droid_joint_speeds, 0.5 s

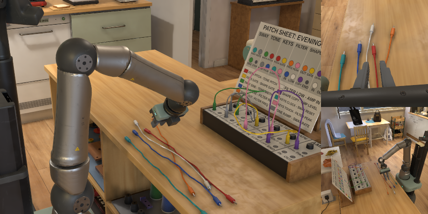R joints -8 1 -5 121 49 69 67, 402 174 66, -4 70 -71, 100 5 0, 21. Torso joints 269. Base. Camera -234 -982 677, 45 80 -39, 87 -49 0

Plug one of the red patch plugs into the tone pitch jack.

[-0.02, 0.01, 0.02, 0.05, 0.05, -0.07, -0.04, 0.81, 0.000, 0.000, 0.000, 0.000]
